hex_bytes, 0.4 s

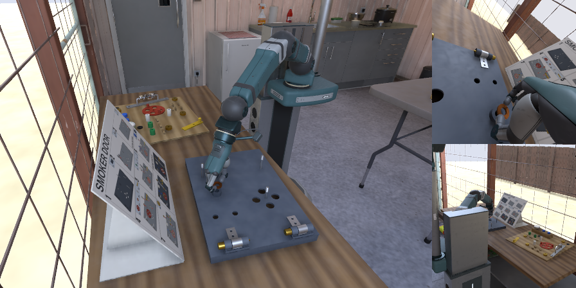R 11 527 597, 1 100 1, -54 1 -84, 13, tips 17 27 107, 17 66 108, 6 45 63. Base. Camera 581, 1 53 85, 100 -1 0

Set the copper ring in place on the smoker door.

8218218268028017E8FFF800800800800800800800800800800800800
